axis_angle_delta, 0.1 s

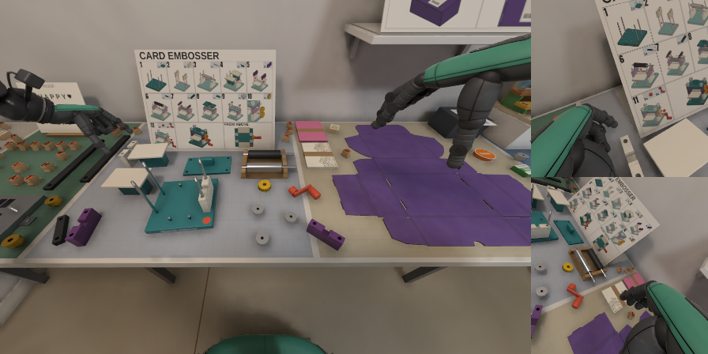R 430 -228 229, 0 0 -100, 87 49 0, 96, tips 15 -12 123, 21 106 124, 4 106 125, -13 107 122, -28 104 102. L 643 437 83, -3 -43 -90, -100 5 1, 64, tips 15 7 124, 15 -100 125, 6 -44 74, -10 -40 66, -22 -39 60. Base. Head 0 32. Camera 199 0 385, 69 0 -72, 0 -100 0

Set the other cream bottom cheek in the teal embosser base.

right position: 0.0 0.0 0.0; thumb: 0.0 0.0 0.0
left position: 0.0 -0.9 -2.1; rotation: -0.10 0.15 -0.98 0.5; gripper: 6.4; thumb: 0.0 0.1 0.0; index: 0.0 0.0 0.0; middle: 0.0 0.0 0.0; ring: 0.0 0.0 0.0; little: 0.0 0.0 0.0
base: 0.0 0.0 0.0
head: 0.1 0.0
